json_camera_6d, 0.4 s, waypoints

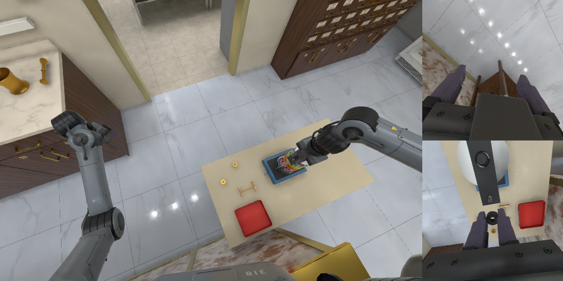R 368 72 679, 0 36 93, 37 87 -33, 21. L -465 18 720, 0 36 93, 49 -81 32, 94. Base. Camera 1010, 0 -36 -93
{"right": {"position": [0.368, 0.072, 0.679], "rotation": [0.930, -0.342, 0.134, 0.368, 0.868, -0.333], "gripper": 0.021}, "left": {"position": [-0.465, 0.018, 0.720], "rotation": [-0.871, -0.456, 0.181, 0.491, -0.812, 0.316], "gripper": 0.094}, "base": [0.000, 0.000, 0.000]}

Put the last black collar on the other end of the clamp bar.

{"right": {"position": [0.384, 0.065, 0.685], "rotation": [0.930, -0.342, 0.132, 0.367, 0.868, -0.334], "gripper": 0.000}, "left": {"position": [-0.466, 0.018, 0.720], "rotation": [-0.871, -0.456, 0.180, 0.491, -0.812, 0.317], "gripper": 0.094}, "base": [0.000, 0.000, 0.000]}
